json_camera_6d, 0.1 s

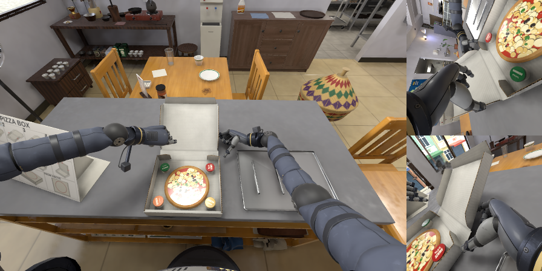R 77 47 788, -81 57 16, -38 -71 59, 67, tips 15 -12 123, 16 95 126, 6 44 74, -10 40 66, -21 39 59. L -166 27 701, 0 11 99, -100 6 -1, 52, tips 15 -1 125, 15 -92 125, 6 -43 75, -10 -40 66, -21 -40 59. Base. Camera 679, 0 -64 -77
{"right": {"position": [0.077, 0.047, 0.788], "rotation": [-0.444, -0.418, -0.792, -0.383, -0.711, 0.590], "gripper": 0.067, "thumb": [0.015, -0.012, 0.123], "index": [0.016, 0.095, 0.126], "middle": [0.006, 0.044, 0.074], "ring": [-0.010, 0.040, 0.066], "little": [-0.021, 0.039, 0.059]}, "left": {"position": [-0.166, 0.027, 0.701], "rotation": [0.059, 0.993, -0.105, -0.998, 0.058, -0.009], "gripper": 0.052, "thumb": [0.015, -0.001, 0.125], "index": [0.015, -0.092, 0.125], "middle": [0.006, -0.043, 0.075], "ring": [-0.010, -0.040, 0.066], "little": [-0.021, -0.040, 0.059]}, "base": [0.000, 0.000, 0.000]}

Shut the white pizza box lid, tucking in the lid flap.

{"right": {"position": [0.077, 0.047, 0.788], "rotation": [-0.445, -0.416, -0.793, -0.384, -0.712, 0.589], "gripper": 0.066, "thumb": [0.015, -0.012, 0.123], "index": [0.016, 0.096, 0.126], "middle": [0.006, 0.044, 0.074], "ring": [-0.010, 0.040, 0.066], "little": [-0.021, 0.039, 0.060]}, "left": {"position": [-0.143, 0.068, 0.676], "rotation": [0.047, 0.996, -0.070, -0.999, 0.046, -0.008], "gripper": 0.051, "thumb": [0.015, -0.001, 0.125], "index": [0.015, -0.092, 0.125], "middle": [0.006, -0.043, 0.075], "ring": [-0.010, -0.040, 0.065], "little": [-0.021, -0.040, 0.059]}, "base": [0.000, 0.000, 0.000]}
